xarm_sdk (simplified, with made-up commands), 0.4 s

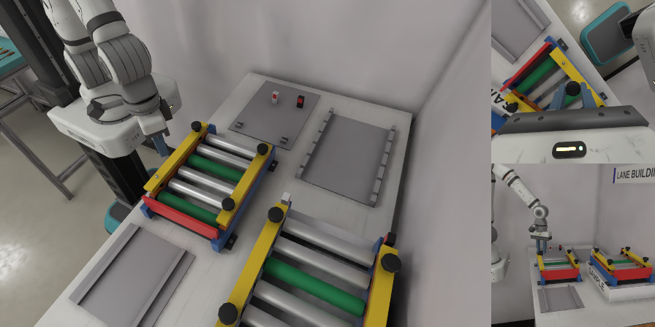R 386 -113 1025, 0 1 -100, -86 50 0, 28. Base. Camera 797 -386 1501, -34 53 -78, 86 51 -3
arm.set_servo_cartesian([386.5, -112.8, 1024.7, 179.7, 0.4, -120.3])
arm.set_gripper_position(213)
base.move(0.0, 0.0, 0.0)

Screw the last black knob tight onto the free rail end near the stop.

arm.set_servo_cartesian([385.3, -155.6, 988.6, 179.9, 0.3, -110.4])
arm.set_gripper_position(5)
base.move(-0.2, 0.0, 0.0)
